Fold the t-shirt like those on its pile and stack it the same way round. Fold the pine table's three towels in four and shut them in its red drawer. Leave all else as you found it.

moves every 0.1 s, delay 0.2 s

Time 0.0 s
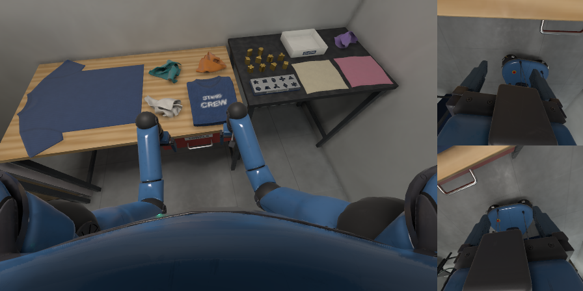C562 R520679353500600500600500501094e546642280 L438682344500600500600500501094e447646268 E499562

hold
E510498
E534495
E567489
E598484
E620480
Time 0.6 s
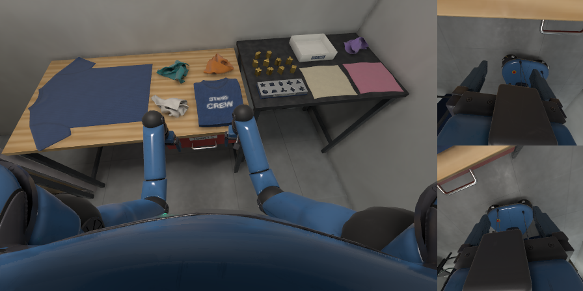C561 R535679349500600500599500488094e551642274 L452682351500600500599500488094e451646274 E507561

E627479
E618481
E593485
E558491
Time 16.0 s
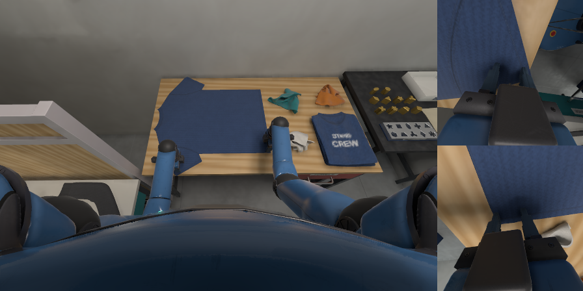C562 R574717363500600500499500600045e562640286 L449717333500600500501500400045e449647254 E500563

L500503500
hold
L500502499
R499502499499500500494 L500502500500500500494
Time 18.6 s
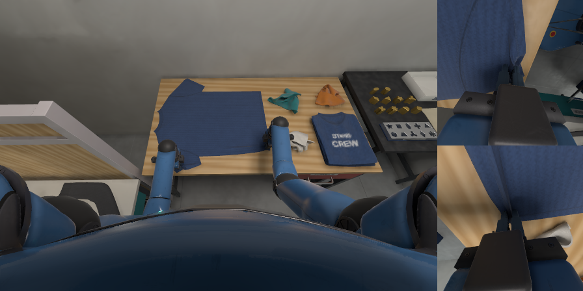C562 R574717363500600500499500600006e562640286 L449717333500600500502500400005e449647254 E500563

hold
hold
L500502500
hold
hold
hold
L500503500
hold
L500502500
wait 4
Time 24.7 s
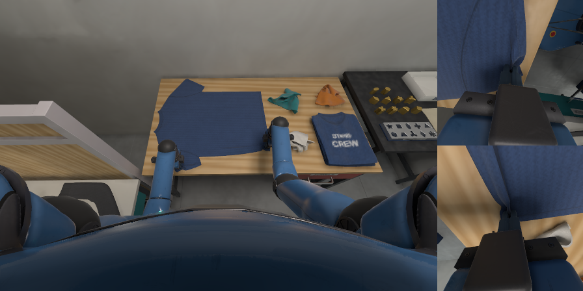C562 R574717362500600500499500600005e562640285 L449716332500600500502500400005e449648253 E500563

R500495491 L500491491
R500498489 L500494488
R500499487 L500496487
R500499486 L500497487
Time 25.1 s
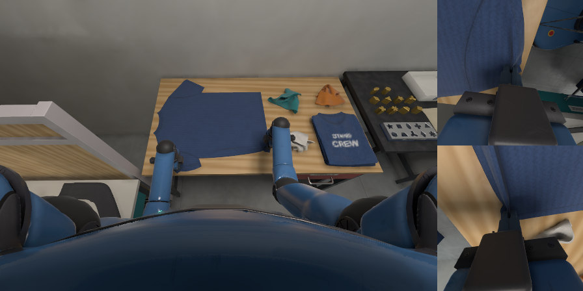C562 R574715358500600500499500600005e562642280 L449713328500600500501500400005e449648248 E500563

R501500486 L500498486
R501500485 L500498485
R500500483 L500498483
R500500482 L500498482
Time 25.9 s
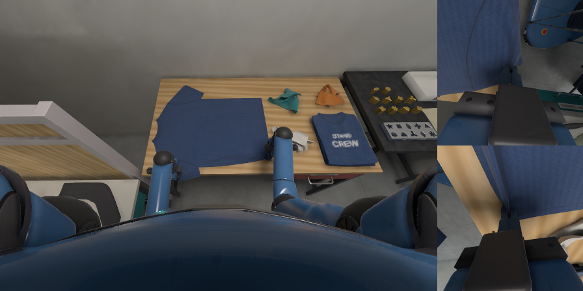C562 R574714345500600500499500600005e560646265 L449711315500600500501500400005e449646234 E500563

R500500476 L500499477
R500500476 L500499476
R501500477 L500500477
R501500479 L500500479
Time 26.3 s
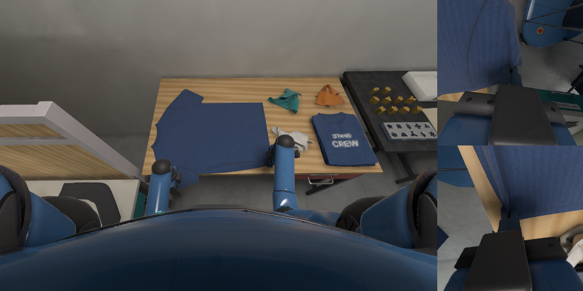C562 R574714334500600500499500600005e558647255 L449710305500600500501500400005e449644224 E500563

R500500484 L500500484
R500500489 L500500490
R500500494499500500500 L500500495
R500500499
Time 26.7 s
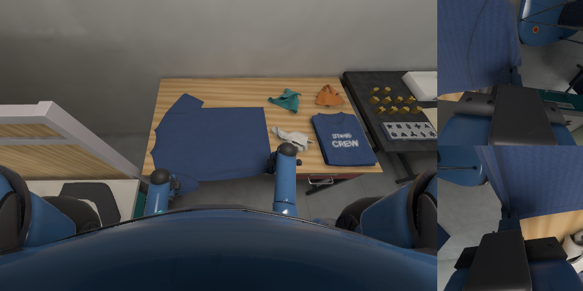C562 R574714326500600500499500600005e557648248 L449710297500600500501500400005e449642217 E500563

hold
hold
hold
hold
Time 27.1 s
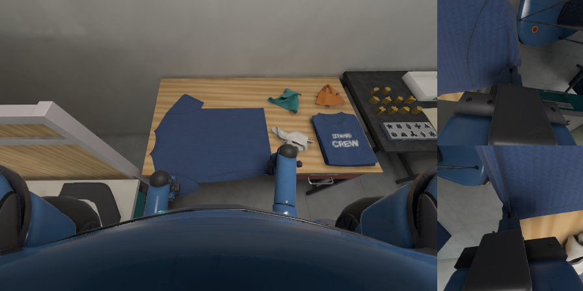C562 R574714325500600499499501600005e557648248 L449710296500600500501500400005e449641217 E500563

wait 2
R500499501 L500495502
R500497502 L501490504
R500495503501500500500 L501485506
R500494505 L500480509
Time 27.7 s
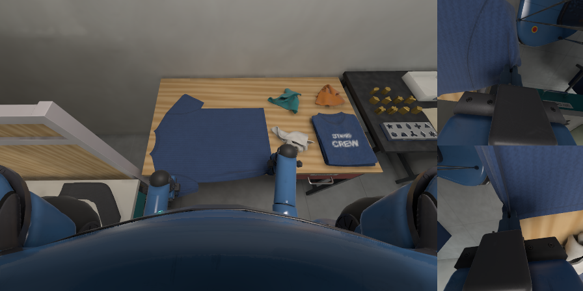C562 R574714325500600499499501600005e557648248 L449709297500600500501500400005e449642217 E500563

R500494506 L500478513
R501494507 L500477517
R500494507 L500478521
R500495507 L500479523
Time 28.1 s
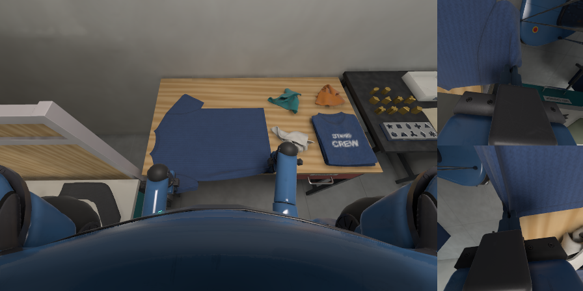C562 R574711328500600500498500600005e557648250 L449700301500600500501500400005e449643223 E500563

R500495507 L500482525
R500495507 L499484527
R500496508 L499487527
R500497508 L500490528
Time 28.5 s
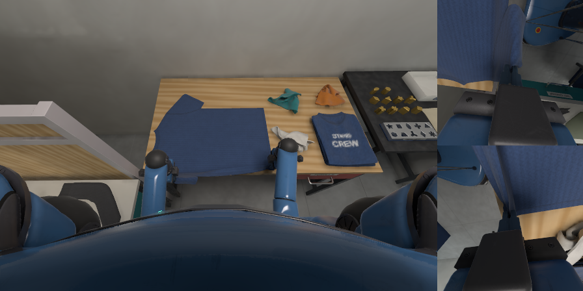C562 R574709331500600500499500600005e558647253 L449691312500600500501500400005e449646235 E500563

R500497509 L500492529
R500498509 L499493530
R500498509 L499494531500499500500
R500498509 L500496531
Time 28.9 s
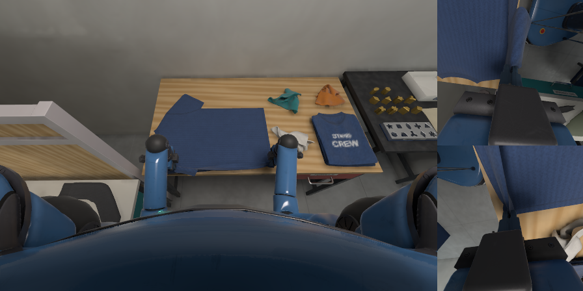C562 R574708335500600500499500600005e558647257 L449687325500600500501500400005e449648249 E500563

R500499509 L500498530
R500500509 L499500530
R500501509 L499503530
R499501509 L500505530
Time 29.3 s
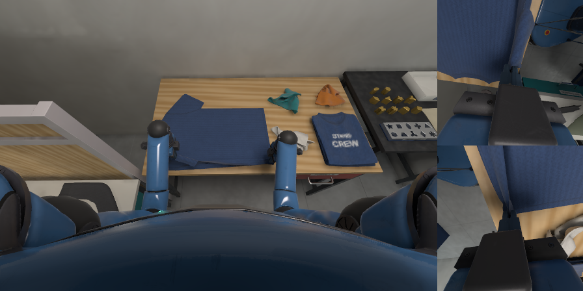C562 R574707339500600500498500600005e559647261 L449686339500600500502500400005e449647263 E500563

R499501509 L500506530
R500501509 L499507530
R500502508 L499509529
R500502508 L500511527
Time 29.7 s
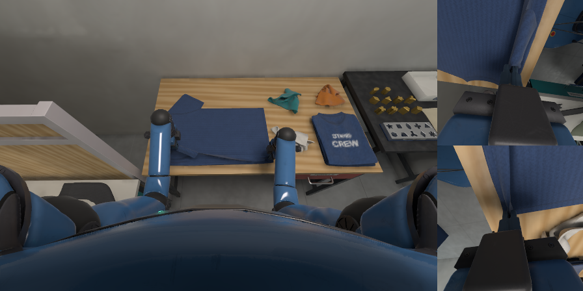C562 R574708343500600500498500600005e560646265 L449688352500600499502499400005e449644276 E500563

R500503508 L500514526
R500504508 L499517526
R500505507 L499519523
R500505506 L500521520
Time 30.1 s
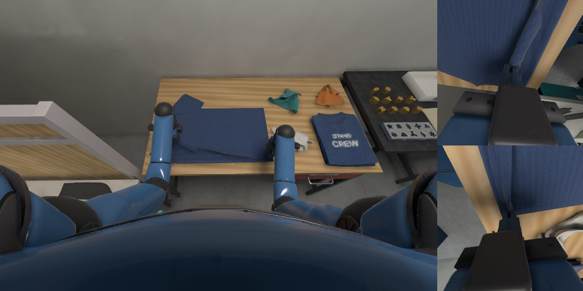C562 R574709346500600500499500600005e560645268 L448694365500600499502499400005e449640287 E500563

R500505504 L500523516
R500505504 L500524513
R500506503 L500524510
R500505502 L500522507
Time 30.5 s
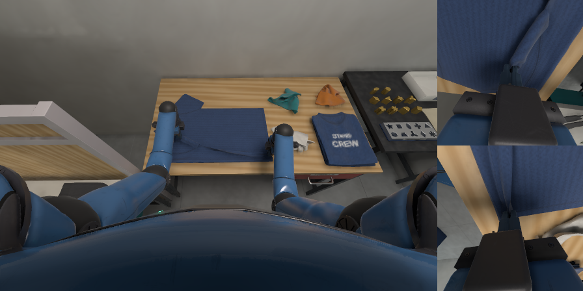C562 R574712349500600500499500600005e561645271 L448705373500600499502499400005e449635295 E500563

R500504501 L499517504
R500503500 L499511502
R500502500 L500506500
hold
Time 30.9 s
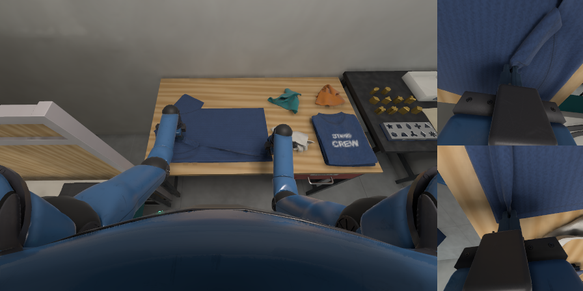C562 R574714350500600500499500600005e561645272 L448714376500600500502500400005e449633299 E500563

hold
hold
hold
R500500503500500500514 L500499504500500500508
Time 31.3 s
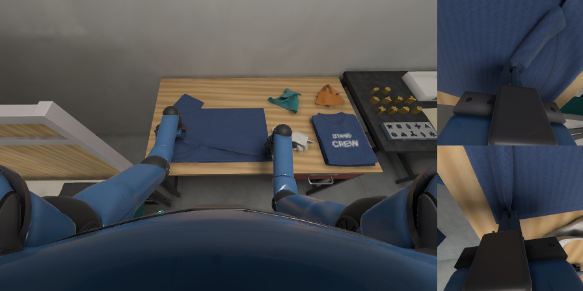C562 R574714350500600500499500600005e561645272 L448715376500600500502500400005e449633300 E500563

R500499506500500500521 L500499507500501500520
R500499507 L500498508
R500499507500500500527 L500498507500500501533
R500499507 L500498507
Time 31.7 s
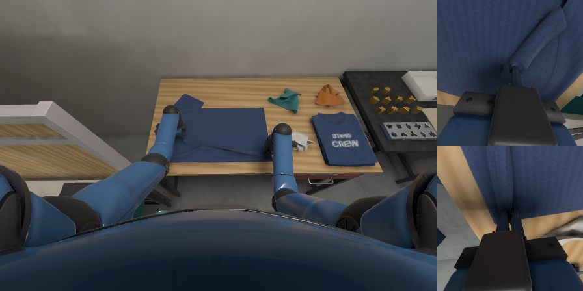C562 R574714352500600500499500600025e561644274 L448714378500600500501500400005e449631302 E500563

R500498507501500500513 L500498507500500500536
R500498507 L499498507
R500499506500500501500 L499498506
R500499504 L500499503
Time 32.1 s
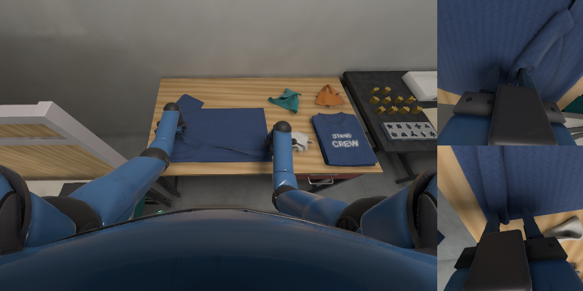C562 R574714355500600501498499600050e561643277 L448713382500600500501500400050e449627307 E500563

R500499501500500500500
hold
hold
hold
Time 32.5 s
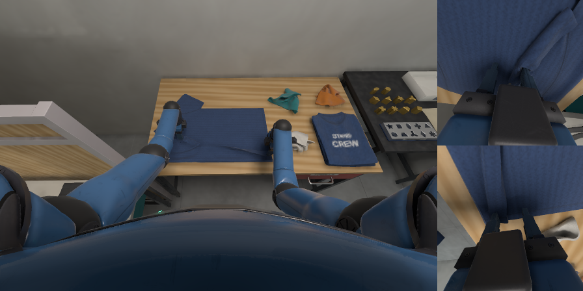C562 R574713356499600500498500600050e562643278 L448713382500600500501500400050e449627308 E500563

R500502500 L500502499
R500505500 L500505499
R500506500 L499506500501500500500
R500505501500500499500 L499505501502500500500
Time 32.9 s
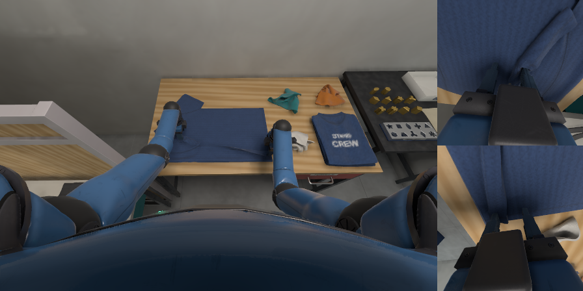C562 R574714356499600500498500600050e562643278 L448714382500600500501500400050e449626308 E500563

R499503505 L500503504503500500500
R499501508 L500500509505500500500
R500501511 L500499513506500500500
R500501514 L500499516506500500500
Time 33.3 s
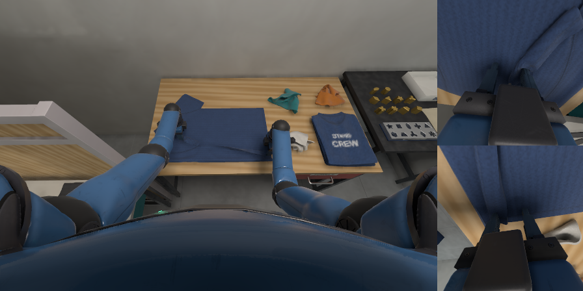C562 R574716359500600500498500600051e562642281 L448716385500600505501505400050e449627308 E500563

R500500516 L500499518506500500500
R500501515 L500500517505500500500
R500501514 L499499516506500500500
R500500514 L499499514506500500500
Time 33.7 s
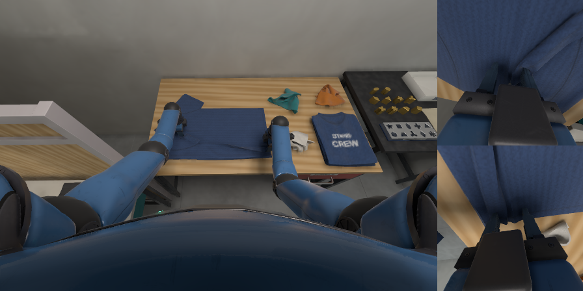C562 R574716364500600500499500600051e562639287 L448715391500599513501513401050e449624311 E500563

R500501514 L500499514506500500500
R499501514 L500500515506500500500
R499500513 L500500515506500500500
R500501513 L500500514506500500500
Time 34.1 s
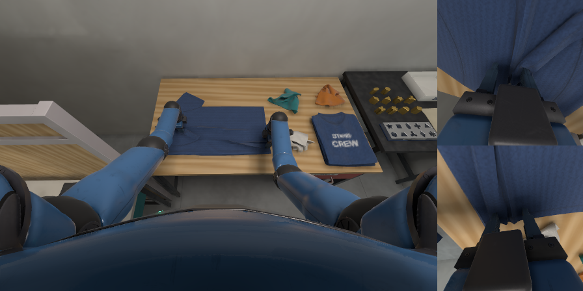C562 R574716371500600500499500600051e563635295 L448714398500598521501521402050e448621314 E500563

R500501512 L500500513506500500500
R500500511 L500499512506500500500
R500498509 L499496511505500500500
R500494509 L499494510505500500500
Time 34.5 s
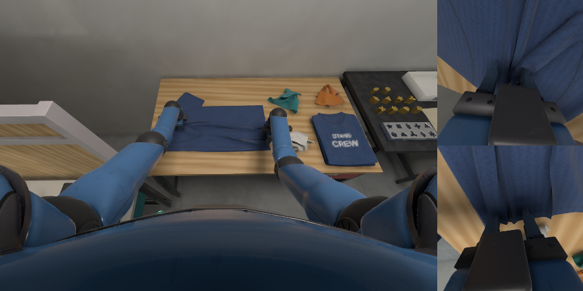C562 R573716376500600500498500600051e564632301 L448714403500596530501530404050e448619316 E500563

R500492508 L500492509505500500500
R500491506 L500491507504500500500
R500493503 L500492504503500500500
R500495501 L500494502502500500500
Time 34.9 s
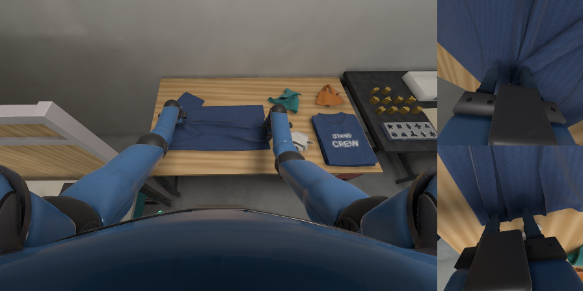C562 R574713378500600500498500600050e564630303 L447710407500593536501536407050e448621314 E500563

R500497501
hold
L500500500
hold
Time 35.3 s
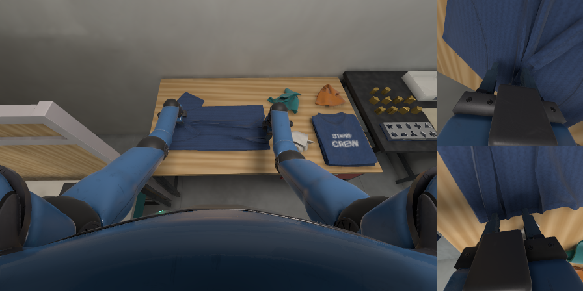C562 R573711379500600500498500600050e564629303 L447709408500593537501537407050e448622313 E500563

hold
R499499498 L500500497
R499499497500500500497 L499500494498500500497
R498499496 L499500490496500500500
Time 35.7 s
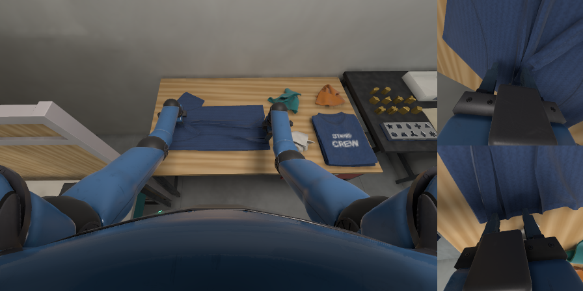C562 R573711379500600500498500600050e564630303 L447709407500593537501537407050e448623312 E500563

R498499495 L498499489495499500496
R497499494 L498501485494499500500
R497499494500500500497 L498501483493500500500
R497499494 L497500483493500500500
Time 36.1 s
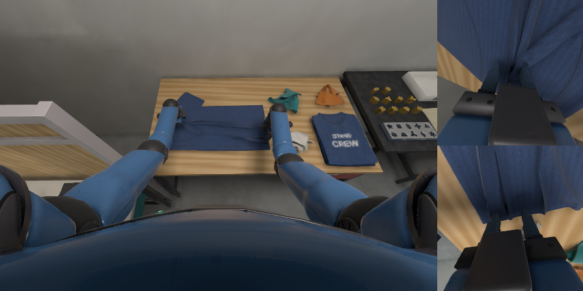C562 R572711377500600500498500600047e563632300 L447709402500595530502530405046e448625310 E500563

R497499494 L497500484493500500496
R496500493 L497501483493500500500
R496500493499500501496 L497500483493500500500
R497499494 L497500483493500500500
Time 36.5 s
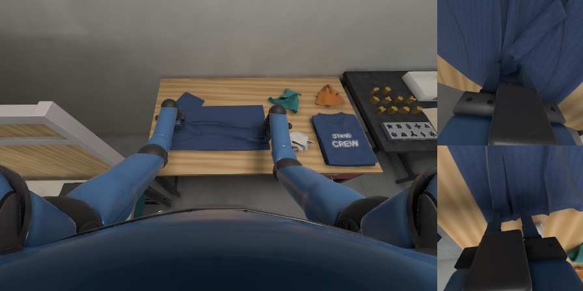C562 R571711374500600500498500600044e562634297 L446709395500598520502520402042e448627307 E500563

R497499494500500500500 L497501484493500500496
R496501493 L497502483494500500500
R495501494500500500496 L496502483494500500500
R495501494 L496503483495500500500
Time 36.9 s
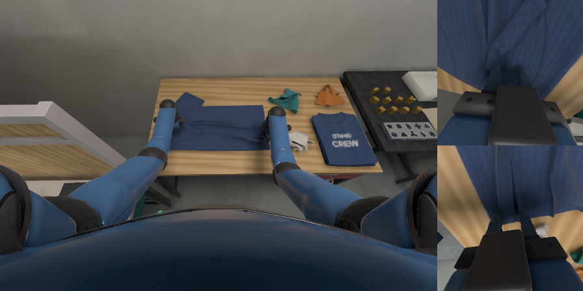C562 R569711371500600500499500600040e561636294 L444710387500599510502510401038e447629305 E500563

R495503493 L496504484495500500497
R497504494 L497507486495500500500
R498505495 L498507489496500500500
R499509495 L499511491
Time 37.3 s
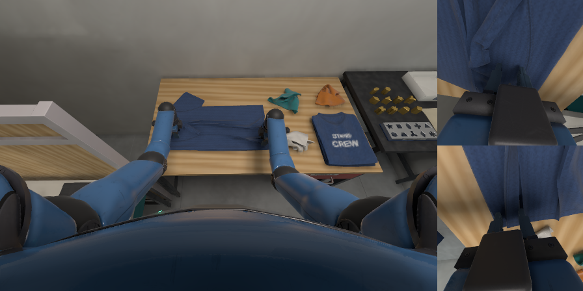C562 R567712369500600500498500600036e561637291 L443712381500600502502502400035e447630303 E500563

R500512495 L500514493
R501508493 L500509492
R501503489500500500497 L500503489
R500501485 L500501484
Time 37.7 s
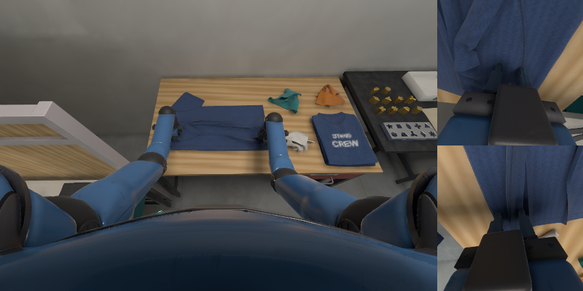C562 R567716366500600500499500600036e560638289 L442716377500600500502500400035e446631301 E500563

R500501482 L500501482
R500500482500500500496 L500501482
R500501483500500500508 L501501483
R500501484499500500503 L501501483
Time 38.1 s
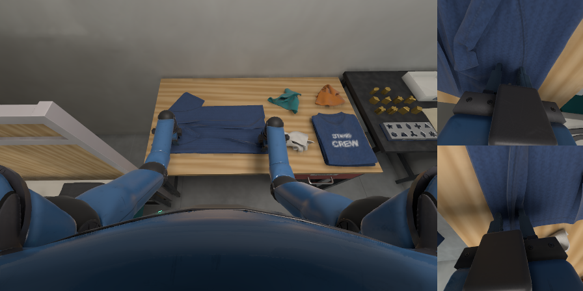C562 R567716360500600500499500600032e560642282 L442716370500600501502501400035e447637293 E500563

R501501484 L500501483
R501501484 L500501484
R500501483500500500500 L500501484
R500501483 L500501483
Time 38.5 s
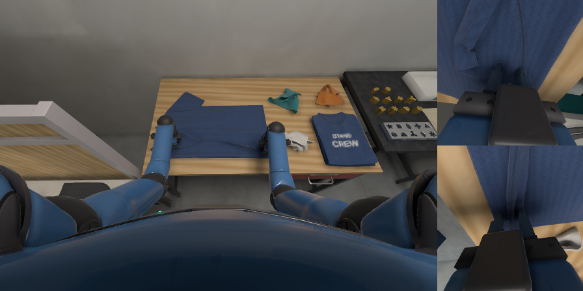C562 R567716353500600500499500600035e560644275 L442716363500600501502501400035e447640285 E500563

R500500484 L501501483
R500500485 L501501485
R500501487 L500501487
R500501491 L500502490
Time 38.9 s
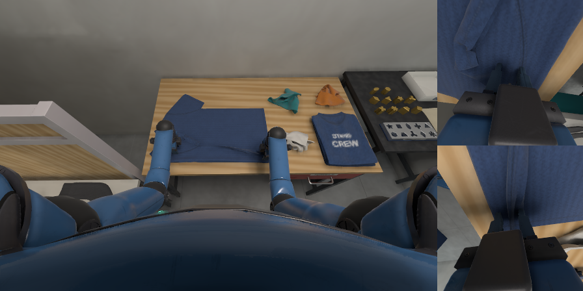C562 R567716346500600500499500600035e559646268 L443716357500600501502501400035e447643278 E500563

R500501493 L500501493
hold
hold
hold
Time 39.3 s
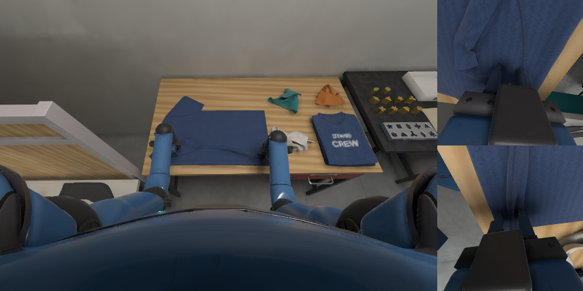C562 R567716343500600500499500600035e559646265 L442716354500600501502501400035e448644275 E500563

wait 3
R500495500 L501495499
R500488500 L501488500
R501481501 L500481502499500499500
R501476503500500500497 L500475504499501499497
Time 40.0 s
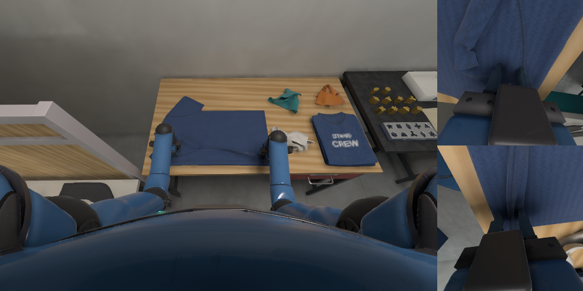C562 R567714343500600500499500600035e559646264 L443715353500600500502500400035e448644274 E500563

R502472508500500500497 L501471510
R503471512 L502470517500500500500
R504471516 L502471524
R505472518 L503472529
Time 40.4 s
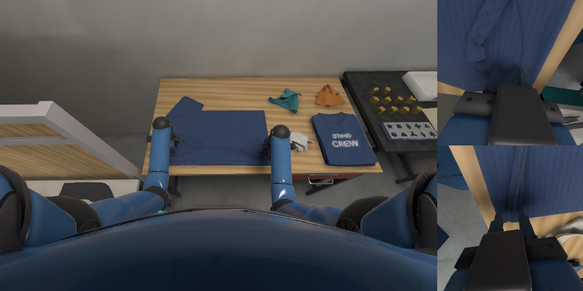C562 R568703346500600500499500600032e559646267 L443703357500600500501500400034e447643279 E500563

R505474521 L504474532
R505476521500500500497 L503477533500500500497
R505479519 L503479532
R505481519 L503481532
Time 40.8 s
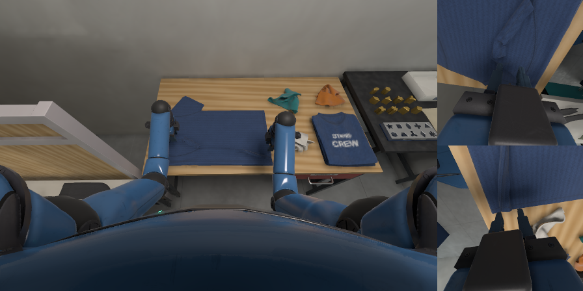C562 R570691354500600500499500600029e561643277 L444691370500600500501500400029e447637292 E500563

R505483519 L503483533
R504485519 L503484534
R503488518 L503487532
R503490516500500500497 L502490528
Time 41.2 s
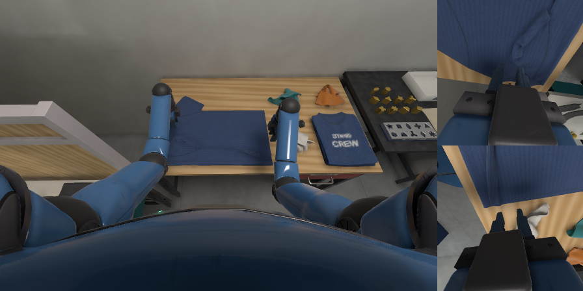C562 R573683363500600500499500600029e562639286 L446683385500600499501499400029e448627307 E500563

R503493512 L502493521
R502496508 L501495515
R501498503 L500498507
L500499501
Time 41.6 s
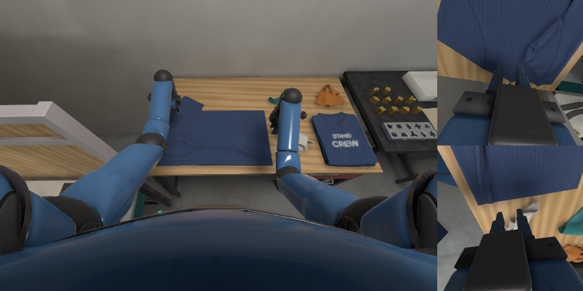C562 R574679369500600500499500600026e563637292 L447680397500600499501499400029e448617317 E500563

hold
hold
hold
hold
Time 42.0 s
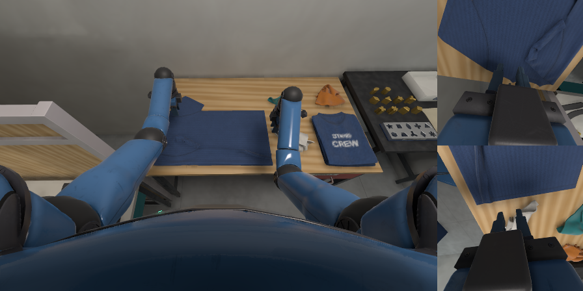C562 R574679370500600500499500600026e563636292 L447679397500600500501500400029e448617318 E500563

B501500500
B504500500
B508500500
B511500500
B515500500
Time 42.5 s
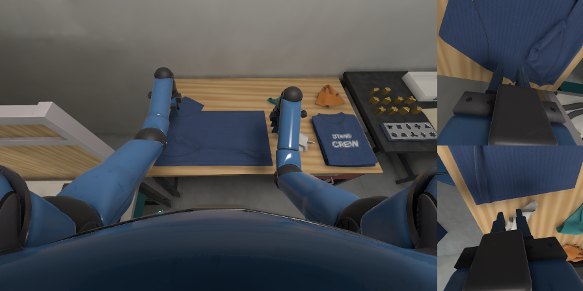C562 R574679370500600500499500600026e563637292 L447679398500600500501500400029e448617318 E500563

B519500500
B522500500
R500500501 B524500501
B527500501
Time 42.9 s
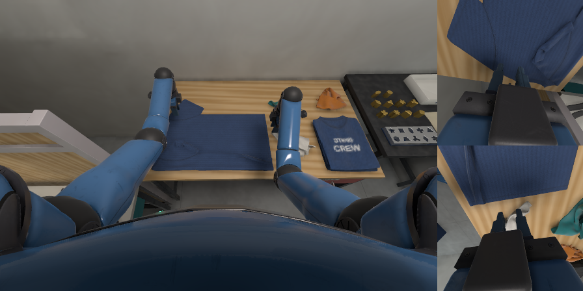C562 R574679370500600500499500600026e563636292 L447679397500600500501500400029e448617318 E500563

B529500500
B530500500
B531500500
B531500500
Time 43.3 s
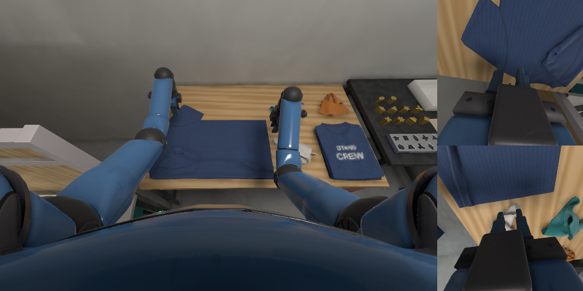C562 R574679370500600500499500600026e563636292 L447679397500600500501500400029e448617318 E500563

B530500501
B530500501
B529500500
B527500500
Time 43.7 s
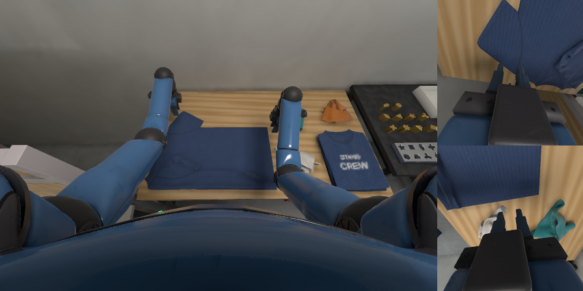C562 R574679370500600500499500600026e563636292 L447680397500600500501500400029e448617317 E500563

B525500500
B523500500
B520500500
B516500500
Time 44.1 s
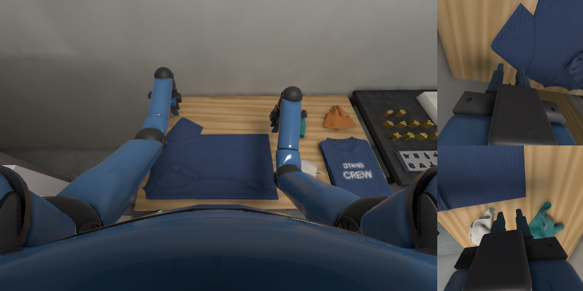C562 R574679370500600500499500600026e563636291 L447680397500600500501500400029e448617316 E500563

B512500500
B508500501
B505500501
hold
